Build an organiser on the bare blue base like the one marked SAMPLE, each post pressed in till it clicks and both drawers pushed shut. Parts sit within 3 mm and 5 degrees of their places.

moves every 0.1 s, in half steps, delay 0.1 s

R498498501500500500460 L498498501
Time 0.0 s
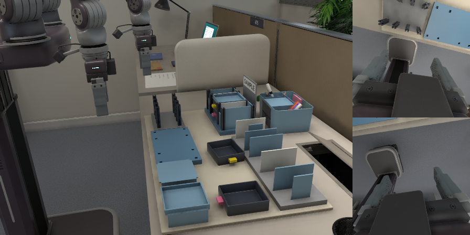C523 R448572443500600500520500402094e430448456 L467572533500600500519500402094e427461552

R505508496497500497460
R518526487494500490460
R537548476487502482460
R554566464482502473500
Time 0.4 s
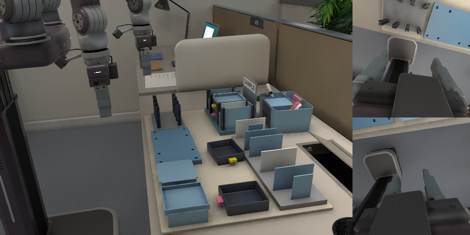C523 R450576441505600497520496402036e431450455 L467572533500600500519500402094e427461552

R563578459478502469500
R564580458481504466500
R557570462488502465500
R547556472500498463500
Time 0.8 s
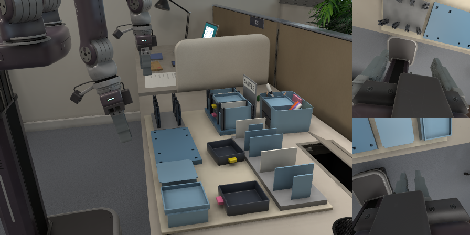C523 R464593432526595484515479403019e440467448 L467572533500600500519500402094e427461552

R542548482513496463500
R539544484522496468500
R538542486528494471500
R536542487530494474500
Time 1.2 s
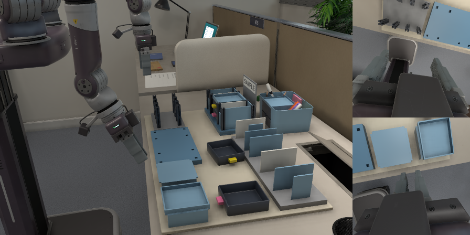C523 R474604427548587494513487402019e440482437 L467572533500600500519500402094e427461552

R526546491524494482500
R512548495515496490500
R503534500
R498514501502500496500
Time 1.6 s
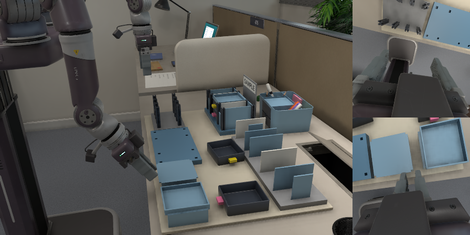C523 R478614426557581509516500401019e438497428 L467572532500600500519500402094e427461552

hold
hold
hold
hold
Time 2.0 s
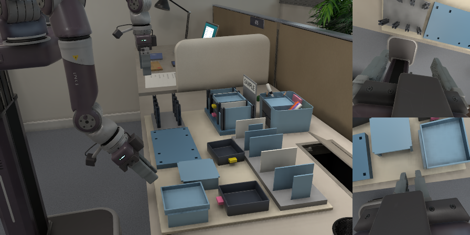C523 R478615426559581509516500401019e438500428 L467572533500600500519500402094e427461552

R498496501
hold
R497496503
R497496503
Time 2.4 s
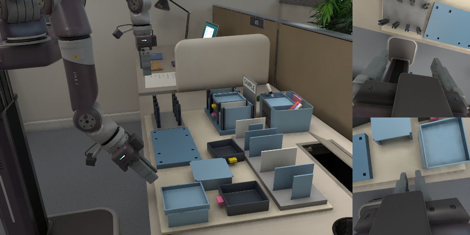C523 R479615425559581509516500401019e438500428 L467572533500600500519500402094e427461552

hold
hold
R507494515 L486502520
R521492530500502500500 L474508541500498500500
R536488551 L460514564500496500500
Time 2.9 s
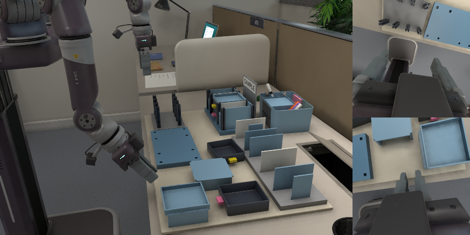C523 R479614426559581509516500401019e438499428 L466572534500600500519500402094e426460553

R549484566500502500500 L450518583500494500500
R556482571500504500500 L445518590500494500500
R554484572500504500500 L445518590500494500500
R549488563499502498500 L444520588500494500500
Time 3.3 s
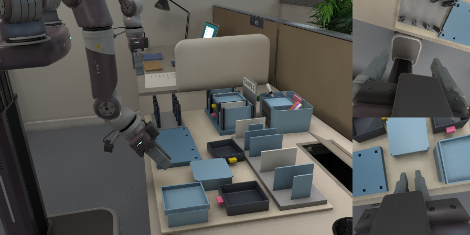C523 R489612439558581508513500401019e448497440 L457576550500600500523500403094e425457561

R541496554499502498500 L442520589501494502500
R524510534 L444520591501494502500
R512524516 L444520591502494499500
R502518506 L444520591502494499500
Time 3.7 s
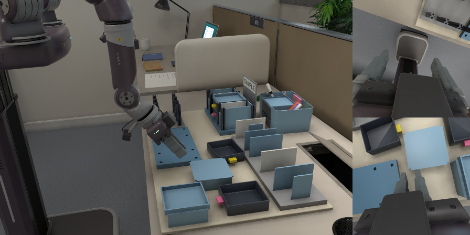C523 R499612450559581506512499401019e455497451 L446580569500600499527499404094e425457572

R498504501 L444520591501494502500
L444520591501494502500
Re498500501 L442522592500494500500e499516585
Re497500503 L444522591500494500500e493518590
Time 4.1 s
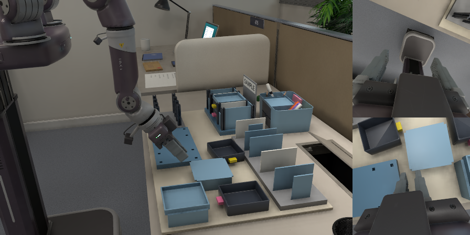C523 R499614451559581507512500401019e455499451 L434585588500600500532500405094e425459587

L451518587500496500500
L459514569500496500500
L468510549
L484506527503498500500
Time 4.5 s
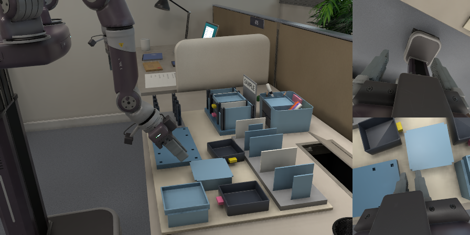C523 R499614451559580507512499401019e455500452 L423589606500600499535499406094e421462606

hold
hold
hold
R498512501
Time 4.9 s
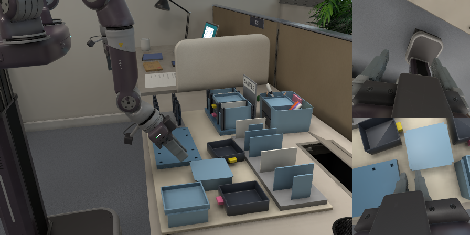C523 R499614451559581507512499401019e455500452 L422590609500600500536500407094e420463609

R498526501
R500534500
R502538499
R504530499
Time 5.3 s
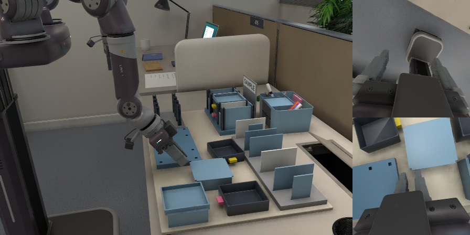C523 R499619451559581507512500401019e455505452 L422590609500600500536500407094e420463609

R508520501
R511514504
R511510504
R504506502
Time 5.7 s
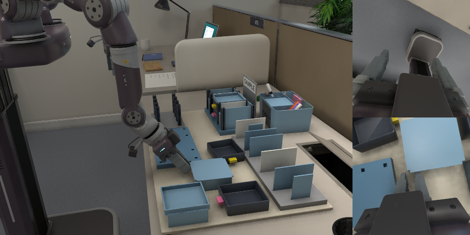C523 R501625451559580507512500401019e456511452 L422590609500600500536500407094e420463609

hold
hold
R498498501500500500481
R498498501
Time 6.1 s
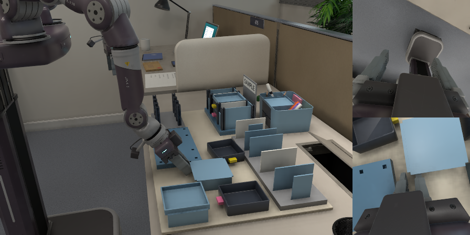C523 R502626451559581507512499401019e456512453 L422590609500600500536500407094e420463609

hold
hold
hold
hold
R498478501
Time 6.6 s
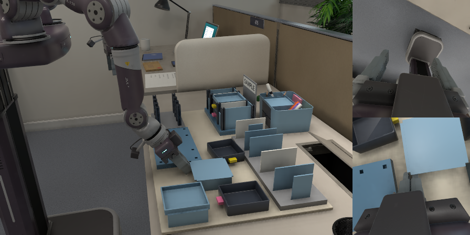C523 R502626451559581507512500401006e456512453 L422590609500600500536500407094e420463609

R495456504
R489436518
R479428537
R469442559500498500500
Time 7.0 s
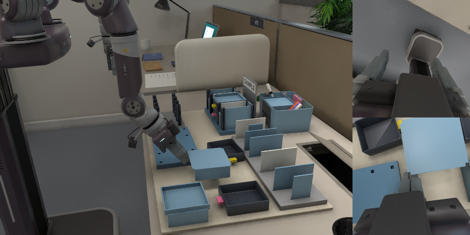C523 R501616453559581506512499401006e456504454 L422590609500600500536500407094e420463609

R458468576
R451490587500498500500
R451502587500496500500
R451508587
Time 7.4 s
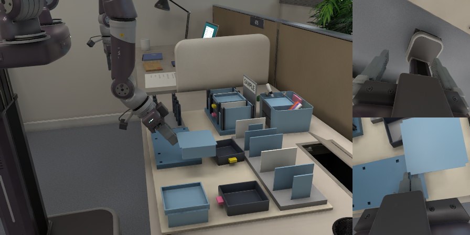C523 R492611470559581507513499401006e458495464 L422590609500600500536500407094e420463609

R451506587
R450506588502498499500e512516587 Le499500498
R451506584
R455512579500496500500
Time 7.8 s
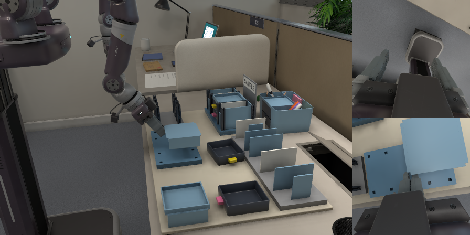C523 R482612488559581508514499401006e460497481 L422590609500600500536500407094e420463609

R460518567
R474530541
R490536516
R497524503
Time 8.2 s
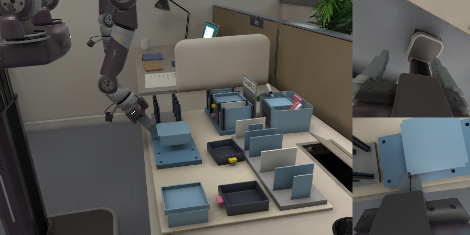C523 R475618500558581508515499401006e459503498 L422590609500600500536500407094e420463608

hold
hold
L497498500
hold
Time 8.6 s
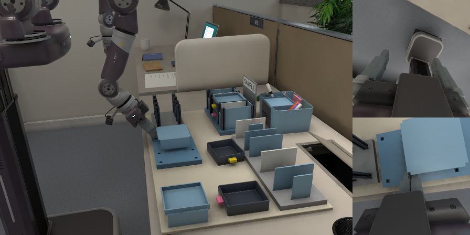C523 R475620501558581509516499401006e458507499 L422590609500600500536500407094e420463609

R498504501
R498510501
R500510500
R500508500
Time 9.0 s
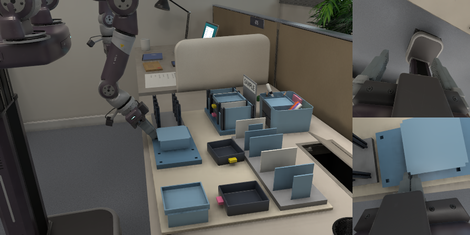C523 R475621501558581509516499401006e458508499 L422590609500600500536500407094e420463609

hold
hold
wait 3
R499500498
R497500497
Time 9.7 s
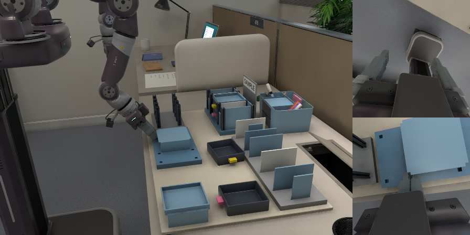C523 R475622501558581509516499401006e458509499 L422590609500600500536500407094e420463609

hold
hold
hold
R499500498500500500510
R499500498500500500509
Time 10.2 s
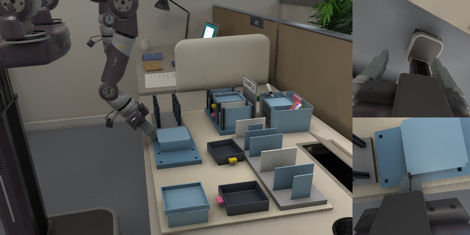C523 R475622501559581509516500401006e458509499 L422590609500600500536500407094e420463609

hold
hold
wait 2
R483494496
R469482495
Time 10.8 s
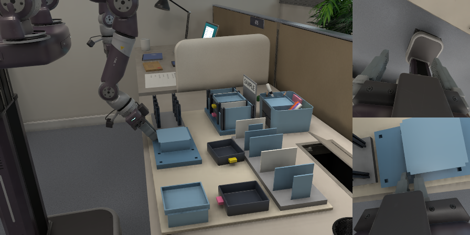C523 R475622501558581509516500401015e458509499 L422590609500600500536500407094e420463609

R476460500498500504500
R494444505498500510513
R507456515497500521500
R514474522496500532500
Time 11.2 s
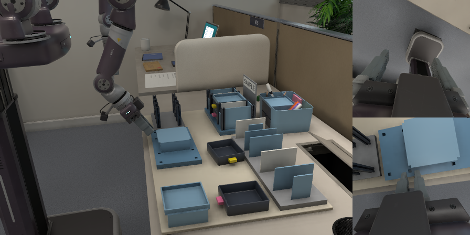C523 R471615501556583508516499401028e458501500 L422590609500600500536500407094e420463609

R517484525494500536500
R516486528494500539500
R517484532497500539500
R522478534497500539500
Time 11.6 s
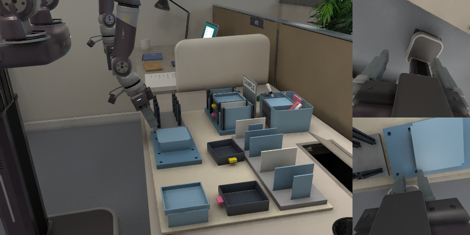C523 R474611506533594505516500401028e458488504 L422590609500600500536500407094e420463609

R528474542496500538500
R537470550493500535500
R549464560494500524500
R557458569496500514500
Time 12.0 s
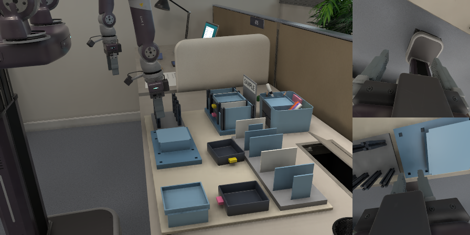C523 R480606515506600502515501401028e458482508 L422590609500600500536500407094e420463609

R557460569
R552468561
R534496539
R517520520
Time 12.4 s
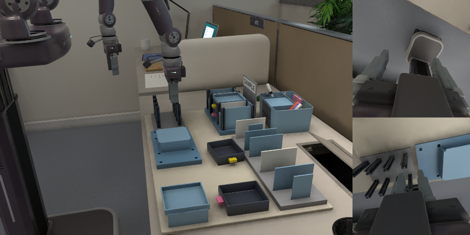C523 R493598529500600500515500401028e458483515 L422590609500600500536500407094e420463609

R505520506
hold
hold
hold
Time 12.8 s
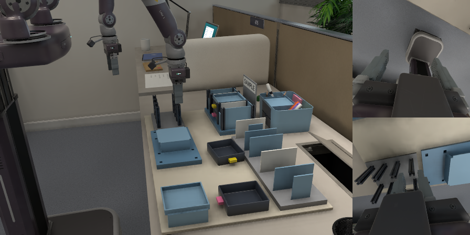C523 R495602532500600500515500401028e458487516 L422590609500600500536500407094e420463609

hold
hold
R499516498
R499532498
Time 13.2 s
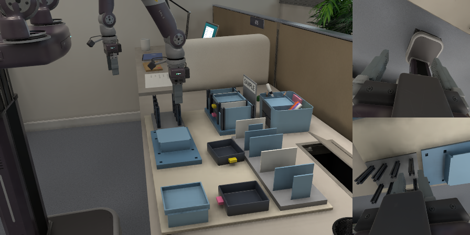C523 R495602532500600500515500401028e458487516 L422590609500600500536500407094e420463609

R497538497
R499534498
R499520498
hold
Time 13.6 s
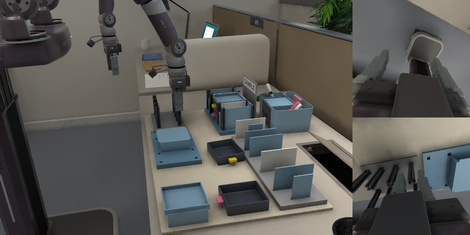C523 R495610532500600500515500401028e459494517 L422590609500600500536500407094e420463609

hold
R497498497502500499472
R499498498
hold
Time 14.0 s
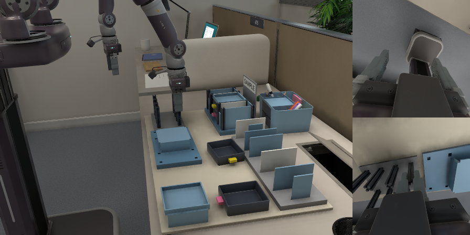C523 R495610532501600501515501401013e459494517 L422590609500600500536500407094e420463609

hold
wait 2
R497476497
R498452494
R502434477
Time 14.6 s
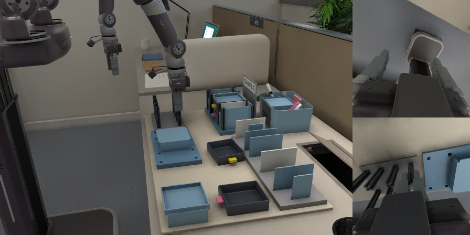C523 R495608532501600501515501401013e459493516 L422590609500600500536500407094e420463609

R506426455
R514444427
R518470405
R519488394
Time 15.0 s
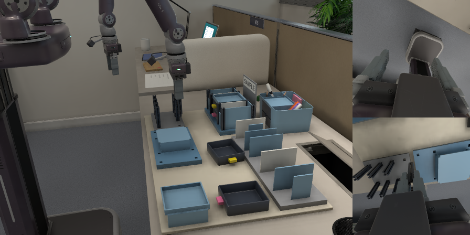C523 R497595523501600501515501401013e459480510 L421590609500600500536500407094e420463609

R518494395
R518494395
R518494395
R519494394497500500500
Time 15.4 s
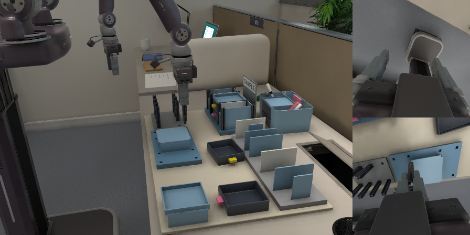C523 R501593501500600501516501401013e461479495 L422590609500600500536500407094e420463609

R519496396
R519500396
R517506401
R514526419
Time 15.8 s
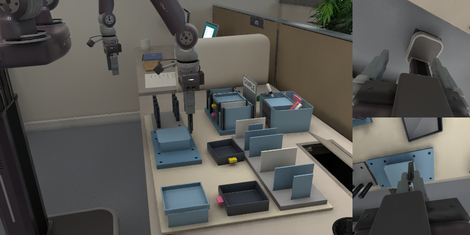C523 R505593479500600501516501401013e462480481 L422590609500600500536500407094e420463609

R508548442
R505554469
R502546490
R500526497
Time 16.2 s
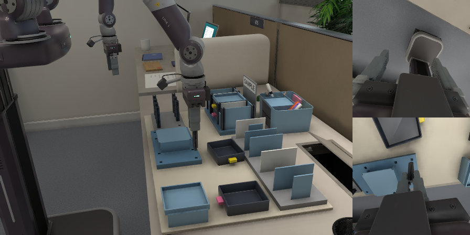C523 R508601465500600500516500401013e464490473 L422590609500600500536500407094e420463609

R497508500
hold
R498498501
hold
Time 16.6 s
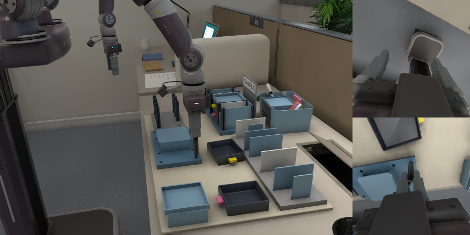C523 R508605465501600500516500401013e464493473 L422590609500600500536500407094e420463609

R498500501
R496502501
R496504501
R497504500
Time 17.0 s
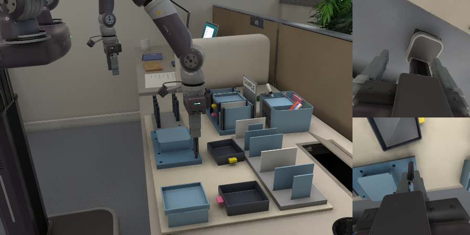C523 R508605465500600500516500401013e464494473 L422590609500600500536500407094e420463609

R497506500
R497506500
R497504500
hold
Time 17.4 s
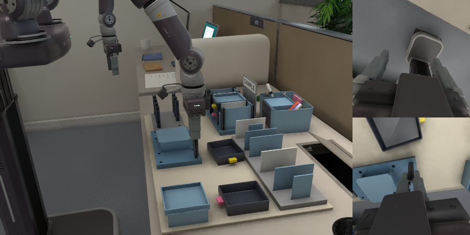C523 R508607465501600500516500401013e465495473 L422590609500600500536500407094e420463609

hold
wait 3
R496498501
hold
hold
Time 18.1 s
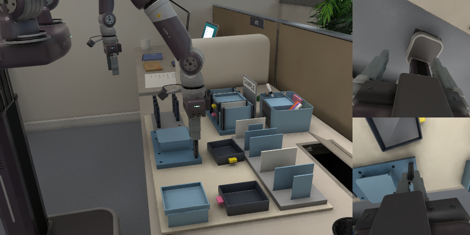C523 R508607465501600500515500401013e465495473 L422590609500600500536500407094e420463609

hold
R497504500
R497512500
R497516500
R497516500
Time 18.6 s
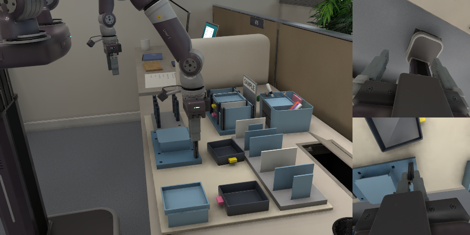C523 R508608465501600500515500401013e465496473 L422590609500600500536500407094e420463609

R496522501
R497528500
hold
R494528500
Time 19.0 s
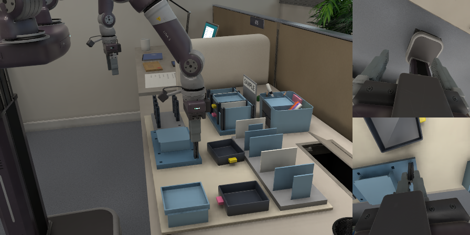C523 R508609465501600500515500401013e465498473 L421590609500600500536500407094e420463609

hold
hold
R496518501
R496510501
R496500501
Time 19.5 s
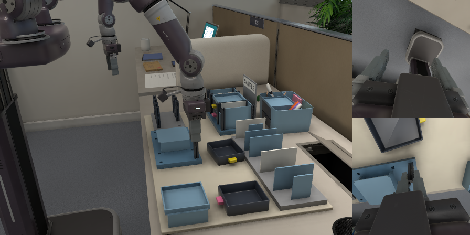C523 R508609465501600500516499401013e465498473 L421590609500600500536500407094e420463609

R496492501
hold
hold
R497492500
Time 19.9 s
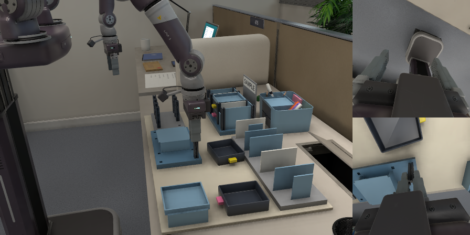C523 R508608465501600500515499401013e465496473 L422590609500600500536500407094e420463608

hold
hold
R498498501
R497502500501500502515
